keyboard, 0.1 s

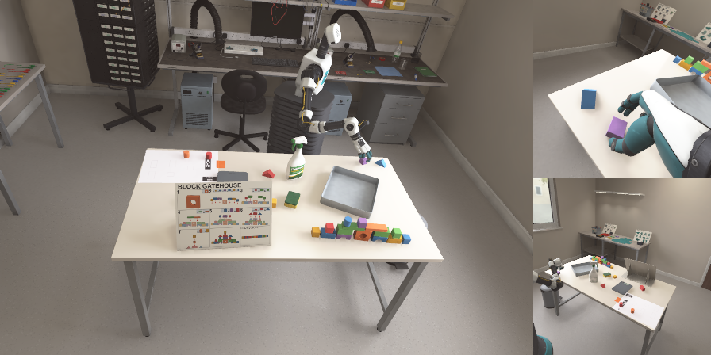R 724 1206 1735, 30 94 16, 48 0 -88, 51, tips 15 14 125, 24 80 126, 7 80 125, -10 40 66, -21 39 60. Base. Camera 1256, 6 63 77, 100 -10 0

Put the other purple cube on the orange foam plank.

> f7
